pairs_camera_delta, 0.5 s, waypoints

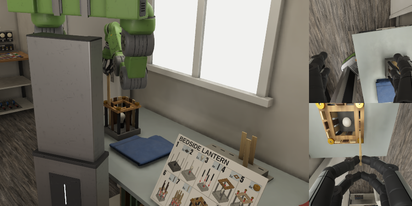R -276 -181 1758, -21 84 50, -75 19 -63, 0, tips 18 -6 146, 18 8 146, -18 5 145, -18 -4 145. L -555 -157 1797, -3 94 34, 85 -15 50, 126, tips 18 74 147, 18 -74 147, -18 -74 147, -18 74 147. Base. Camera 826, 4 -94 -34

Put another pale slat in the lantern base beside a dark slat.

R: position x=+0 y=+12 z=+4 thumb thumb_x=+0 thumb_y=+25 thumb_z=-16 index index_x=+2 index_y=-36 index_z=-25 middle middle_x=+0 middle_y=-33 middle_z=-23 ring ring_x=+0 ring_y=+33 ring_z=-23 | L: position x=+0 y=+0 z=+0 rotation rx=+0.0 ry=+0.0 rz=+0.0 | base forward=+0 left=+0 turn_left=+0.0
